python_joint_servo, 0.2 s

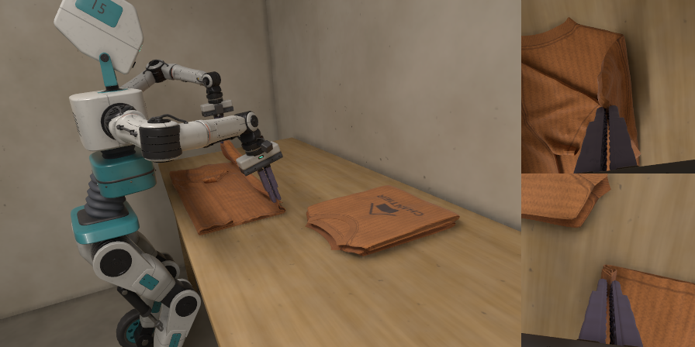R joints 111 90 -116 118 -103 73 -50, 410 -441 853, 26 -5 -96, -95 16 -27, 5. L joints 117 19 -112 91 -67 76 -35, 477 65 946, 5 -1 -100, 98 -17 5, 5. Torso joints 306. Base. Camera -112 -1317 1284, 45 83 -32, 86 -51 -10
right.servo_j([1.935, 1.578, -2.029, 2.064, -1.791, 1.276, -0.878])
right.gripper.move(0.005)
left.servo_j([2.042, 0.334, -1.961, 1.593, -1.164, 1.327, -0.611])
left.gripper.move(0.005)
torso.move(0.306)
base.move(0.000, 0.000, 0.000)

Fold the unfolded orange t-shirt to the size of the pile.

right.servo_j([1.925, 1.639, -2.030, 2.133, -1.852, 1.250, -0.856])
right.gripper.move(0.007)
left.servo_j([2.070, 0.386, -1.974, 1.756, -1.214, 1.267, -0.505])
left.gripper.move(0.006)
